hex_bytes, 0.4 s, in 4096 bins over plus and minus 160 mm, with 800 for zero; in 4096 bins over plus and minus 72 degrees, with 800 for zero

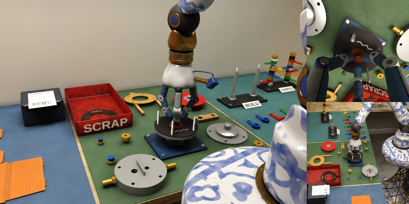R 73 340 652, 0 100 -1, -92 0 -40, 23, tips 0 -19 147, 17 10 147, -17 10 146. Base. Camera 429, 1 42 91, 100 -3 0

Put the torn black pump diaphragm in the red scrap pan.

7FD80A897800800800DC98008268007E47E87F781A7EE7F6800800800
